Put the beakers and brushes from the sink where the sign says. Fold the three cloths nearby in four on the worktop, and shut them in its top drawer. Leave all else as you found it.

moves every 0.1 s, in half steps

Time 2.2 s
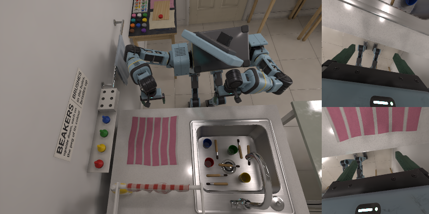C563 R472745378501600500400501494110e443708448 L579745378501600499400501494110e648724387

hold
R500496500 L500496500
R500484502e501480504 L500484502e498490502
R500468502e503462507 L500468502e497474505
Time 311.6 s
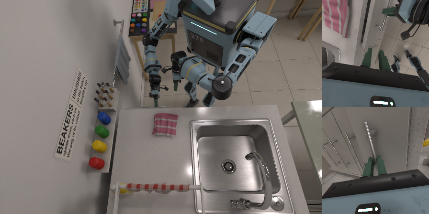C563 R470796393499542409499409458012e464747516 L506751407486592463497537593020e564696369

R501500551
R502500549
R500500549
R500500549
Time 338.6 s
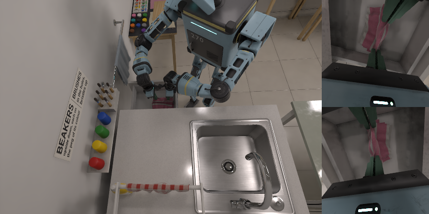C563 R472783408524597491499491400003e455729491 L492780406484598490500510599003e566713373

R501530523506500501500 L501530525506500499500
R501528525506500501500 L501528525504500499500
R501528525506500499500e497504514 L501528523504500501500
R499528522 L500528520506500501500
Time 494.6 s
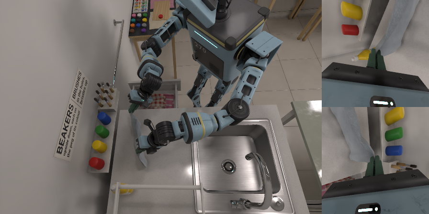C563 R448712350438571467429431485002e475694442 L459709298433572484571569515002e569682329

R522508505501502496500 L520508504
R522508505e498500500 L522508505
R522508503503500497500 L522508505500502498500
R522510505 L522508505501500496500
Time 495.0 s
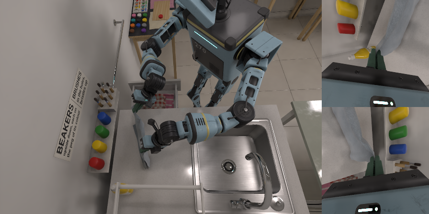C563 R452713351439573468428433485002e475695442 L463711299434574485572568515002e573683326

R522508503500500498500 L522506505501500496500
R522512505500500498500 L522510505
R522514505 L522514505
R523516505500500498500 L522516505500500498500
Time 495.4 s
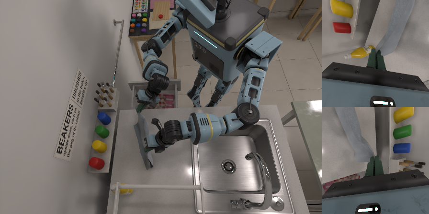C563 R457716352440573468427433485002e475697442 L468713300435575485573566515002e578684324

R522516505501500496500 L522516505
R522514505 L523514505500500498500
R522516505 L523514505
R524516503500500498500 L522514503500500498500
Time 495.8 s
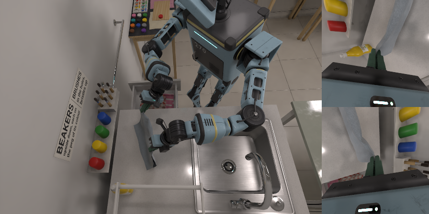C563 R461718353441574469426435484002e476700442 L472716301436575485574566515002e583686322

R522516503 L522516505
R522514505500500498500 L522514505500500498500
R523516505 L522516505501500496500
R522518505500500498500 L522516503
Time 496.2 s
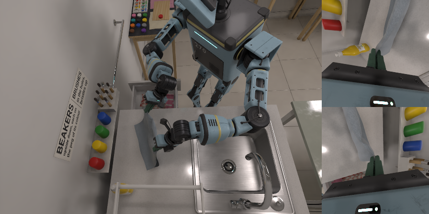C563 R466722354442575469425436484002e477702442 L477719302437576485575565516002e588687321

R522520505 L522520505e524500495
R522520505500500498500 L524522503500500498500
R524522503500500498500 L523520505
R524524503500500498500 L523522505
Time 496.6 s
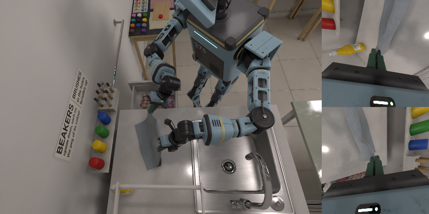C563 R471727355443576469424437484002e478706442 L482724303438577485576563516002e593688320

R522522505500500498500 L522522505502502498500
R522522505500500498500 L522522505
R522522505500500498500 L522522505500500498500
R522522505500500498500 L522522505
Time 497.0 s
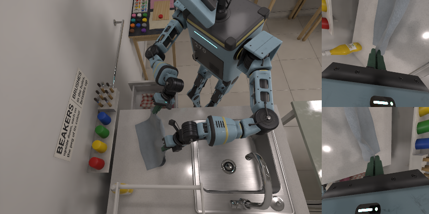C563 R476731356444577469424437484002e479709442 L487729304439578486576562516002e597690320

R522522505 L522520505500500498500
R518520504500500498500 L518518504
R512514502 L512512502500500498500
R506508501500500498500 L506506501
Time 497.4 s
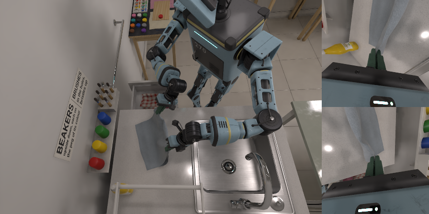C563 R480735357444577469423438484002e480712443 L491732305440579486577562516002e601691319

L502502500
hold
hold
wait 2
R504500501 L504500501
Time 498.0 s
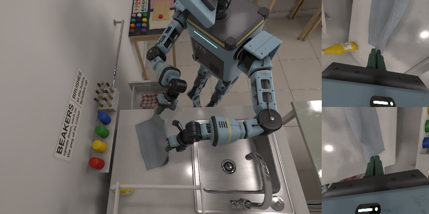C563 R480736357445578469423439484002e480712443 L491733305440579486577561516002e601691319

R510502502 L510502502
R516504501 L516504503500500498500
R520506502 L520504504
R522506505500500498500 L522506505
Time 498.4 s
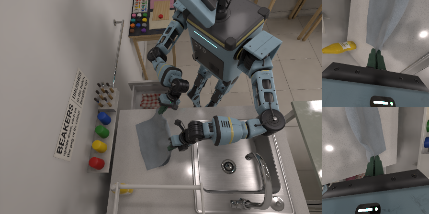C563 R483736357445578469423439484002e481713442 L494733306441579486578561516002e604691319

R522506505 L523506505498500498500
R522508505 L522508505
R522512505 L522512505
R520518504500500498500 L522518505
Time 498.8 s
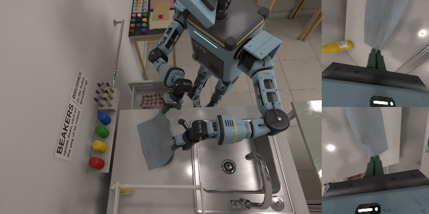C563 R488739358446578469422440484002e483715442 L499736307442580486578560516002e608691319

R520522502 L520522502
R520526504 L520524504500500498500
R520526504 L520524502
R520524504 L520524504
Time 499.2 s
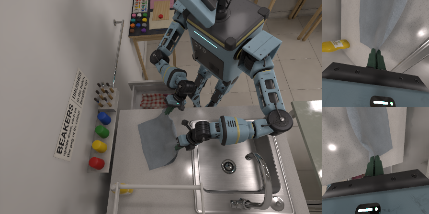C563 R492743359446579469422440484002e485718442 L503740307442580486579560516002e612693319

R520524504502500498500e506506499 L520524504
R520526504 L520524504
R518524504 L520524504
R520526504 L520526504
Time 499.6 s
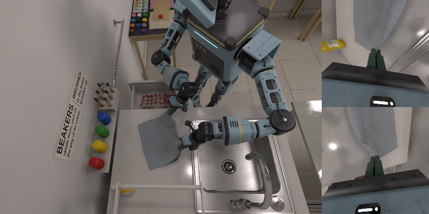C563 R497749360447579470421441483002e486720442 L508746308442580486579560516002e616694320

R520524504 L520524504500500498500
R520524504 L520524504
R520524504 L520524502
R520524504500502498500 L520524502
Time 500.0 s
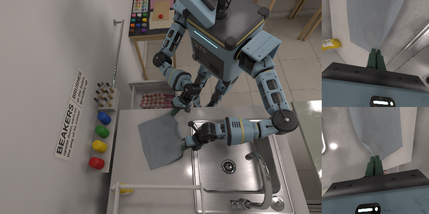C563 R500754361447579470421441483002e489723442 L511751309443581486579559516002e619696320

R520524504 L520524504
R518524504 L518522504
R516522503 L518522504
R514520503 L516520503e510496500
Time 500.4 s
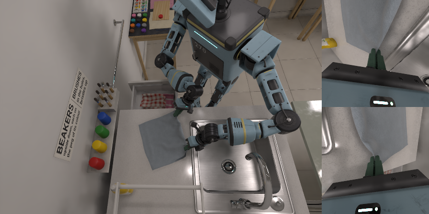C563 R505759362447580471421441484002e491726442 L516757310443581486579559516002e623697321

R514518503 L514518503
R514518503 L514516503
R512516502 L514516503
R510514502502500500500 L510514500
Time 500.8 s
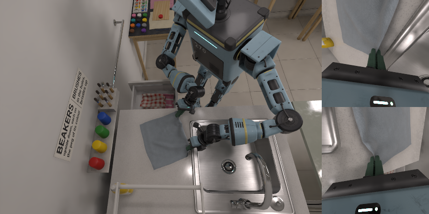C563 R507763363447580471421441484002e493728442 L519760311443581486579559516002e625697321

R508510502 L506512501
R504506501 L504506501
hold
hold
hold
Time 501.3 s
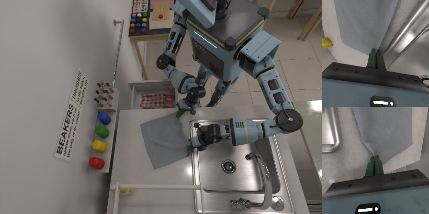C563 R508764363447580472421441483002e494729442 L519761311443581486579559516002e625697321

R500498500500500500514 L500498500500500500514
R502498500500500500513 L500498500500500500513
R502496500 L502496500
R502496500498500500505 L502496500500500500505
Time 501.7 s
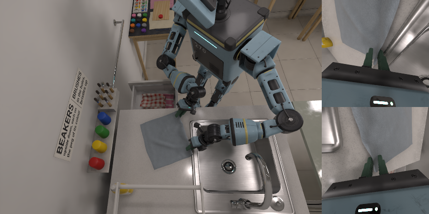C563 R508764363447580472421441483016e494729442 L519761311443581486579559516015e626697321

R504494501 L502494500
R503494503500500498507 L504494501502500498508
R508486502499498494500 L508488500503500495500
R510480502500498490503 L510480500502500490503
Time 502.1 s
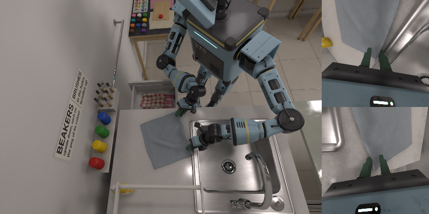C563 R510762363449581470420443483023e493729442 L520759311444582487580557517023e626696321

R511476504501498486500 L512474502503500486500
R514474503499498485500 L514474503503500484500
R512478502499498487500 L512478502503500486500
R508484502500500490500 L508484502502500490500
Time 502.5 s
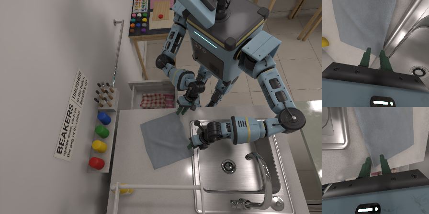C563 R512756364457585469415451482026e492728443 L523754311453587489585549518026e625694321

R504492501501500494500 L504492501
hold
hold
R489498496502494498505 L496496501500494498505
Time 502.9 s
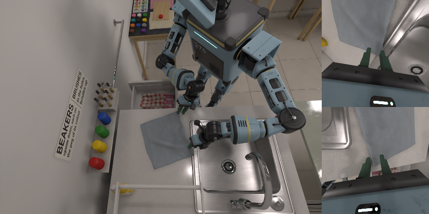C563 R513755364460586470413453482026e492728442 L524753312455588489586547518026e625693321

R475494491503488497504e478484506 L491494504503488497504
R459492483506480493500 L484492507506480493500
R447488479508474491500 L481490510508476491500
R443490480508472491500 L479490512510474492500
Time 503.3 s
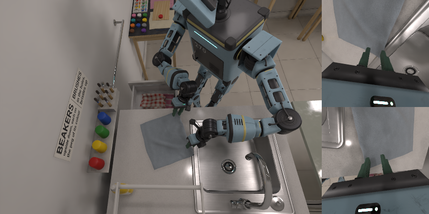C563 R505754361468589469415458468030e487724444 L521751313460591487585542531030e620693320

R443486478506472491504 L479488510510472492504
R443488478506472489500 L481488510508472491500
R443486478508474490500 L481488512508474491503
R443488480508474491500 L479490512510474492500
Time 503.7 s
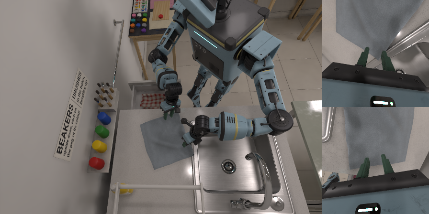C563 R492752356481593469421467449034e481719445 L517748315468594486579534551036e611693319

R443486478506472491504 L479488512510472492500
R443486480506472491500 L481488512508472491500
R443486480508472491500 L481488512508474491504
R443486480508472491500 L481490510508474491500e456488503
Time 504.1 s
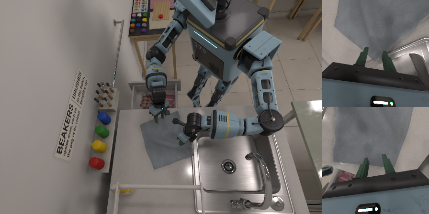C563 R480749351494596472431475431038e480711443 L512746318477596487568525568040e602692319

R445486478506474491500 L481490510508474491500
R454488484506478493500 L484490509508478493500
R466490489503484497505 L488492508505484495500
R483494494 L495496505503492497500
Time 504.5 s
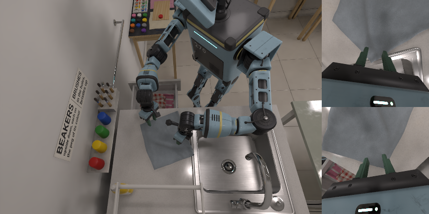C563 R471747348504597475443482420041e483701437 L509744320484598489557518580040e595690320

R494498499500498500500
R498500500500500500497 L500500500
hold
hold
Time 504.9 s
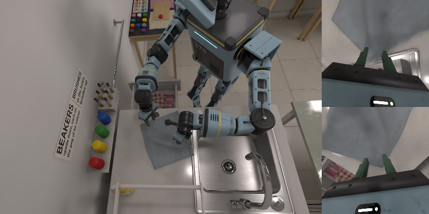C563 R470747347505597475443482419040e484700436 L509744320485598490557517580040e594690320

hold
hold
R500502502 L498500500
R497502505 L495500503 B500500502
R494500509502502500500 L492500507500502500500 B501501504
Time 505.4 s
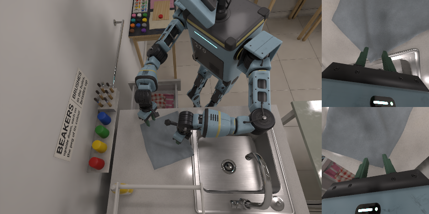C563 R470747348504597475444482419040e483701437 L508744320485598490557517580040e594690320

R493500513 L490500510 B502501506
R490500516500504500500 L487500512500504500500 B502501508
R487502522 L482502517500504500500 B503502510
R484500527500504500500 L479500520500506500500 B503502512
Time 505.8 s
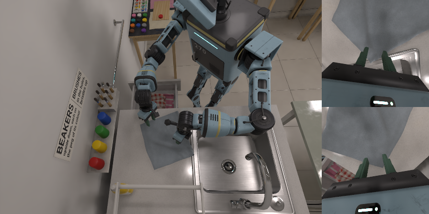C563 R470747348504597476444482419040e479703437 L508744320485598490557517580040e594690320

R484500529500506500500 L477500522500506500500 B504502514
R483500533500506500500 L474500525500506500500 B504502516
R480502537500508500500 L472500527500506500500 B505503517
R477502540500508500500 L469500528500508500500 B505503519
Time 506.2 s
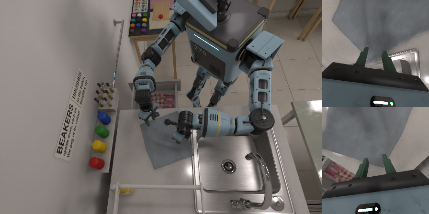C563 R470747348504597475443482420040e473708437 L508744320485598490557517580040e594691320

R477500542500508498500 L467500530500508500500 B505503520
R476502544500508498500 L466500534500508500500 B505504521
R474502548500508500500e467510542 L466500536500510500500e465496509 B506504522
R474500548502508500500 L464500535500510502500e465494511 B506504523
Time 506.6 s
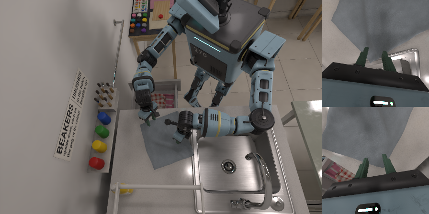C563 R470747348504597475443482420040e466711437 L509744321485598490557517580040e594691320

R473500550502508500500 L462500535500508502500e463496511 B506504523
R473502551500510498500 L461502539502510500500 B506504523
R473502551500510498500 L461500539500510500500 B506504524
R471498549500510500500 L459498538500510500500 B506504524
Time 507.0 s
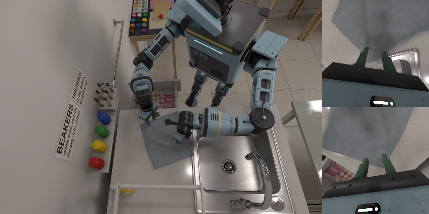C563 R470747348504597476443482420040e460714436 L508744321485598489557518580040e594691321

R471500551500510500500 L462500537500510500500 B507504524
R471502549500508500500 L463502537500510500500 B507503524
R472502547500508500500 L462500535500508500500 B506503523
R474502548502508500500 L462500535500508500500 B506504522
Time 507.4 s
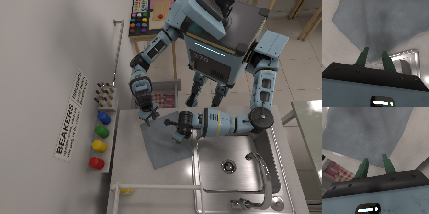C563 R469747348504597475443482420040e454717434 L508744321485598490557517580040e594691322

R476500546502508500500 L466498534500508500500 B505504521
R479500543500508498500 L469498532500508500500 B505503521
R477500540500508498500 L469500530500508500500 B505503520
R476500538500508500500 L469500528500508500500e474494509 B505503518
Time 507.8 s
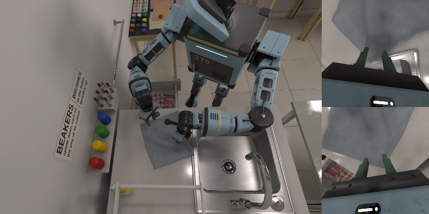C563 R470747348504597476443482420040e450719432 L508744321485598490557517580040e594692323

R480502535500506500500 L472500525500508500500e476494509 B504503516
R485500532500506500500 L477500522500506502500e478498508 B504502515
R486496528500506500500 L479500522500504502500 B504502513
R485502523 L482502519500504500500 B503502511
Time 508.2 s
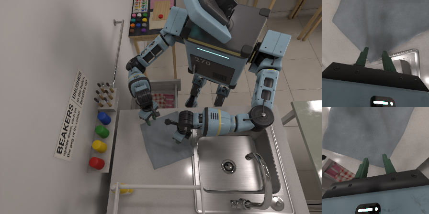C563 R470747348504597476443482420040e447720431 L508744321484598489557518580040e594691324

R488502518500502500500 L485500513 B502502509
R493500515500504500500 L490498510500502500500 B502501508
R496498511 L494500509500502500500 B502501505
R495500505 L495500505500502500500 B501500503
